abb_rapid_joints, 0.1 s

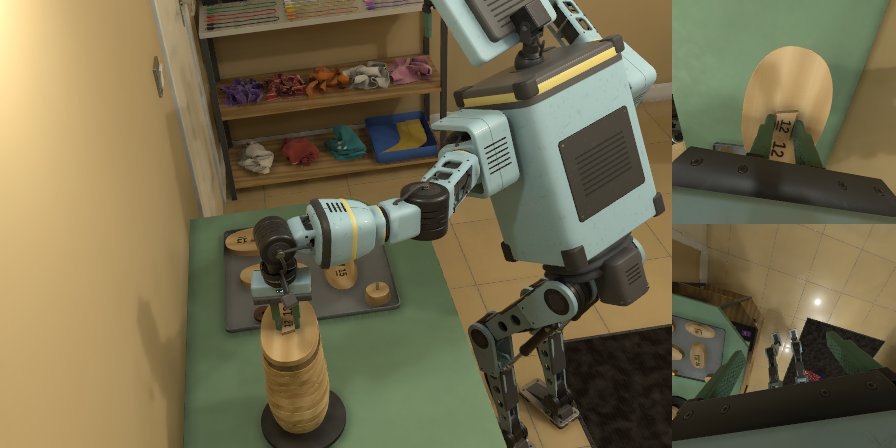R joints 139 19 -77 75 -73 114 -118, 513 -102 462, 0 0 -100, 0 -100 0, 110. L joints 96 127 -73 55 100 -97 75, -24 831 308, 0 0 -100, 57 82 0, 25. Torso joints 410. Base. Camera -1004 1352 1395, 66 -44 -61, -60 -79 -8
T_ROB_R: MoveAbsJ [139.5,19.0,-77.2,74.7,-72.6,114.4,-118.0], vmax, fine, tool0;
T_ROB_R: g_MoveTo 110.0;
T_ROB_L: MoveAbsJ [95.5,127.1,-73.2,54.7,100.0,-97.1,75.1], vmax, fine, tool0;
T_ROB_L: g_MoveTo 25.3;
Set_torso [409.6];
Set_base [0.0,0.0,0.0];

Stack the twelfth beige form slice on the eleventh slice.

T_ROB_L: MoveAbsJ [95.7,127.2,-73.3,54.9,100.0,-96.9,75.1], vmax, fine, tool0;
T_ROB_L: g_MoveTo 0.0;
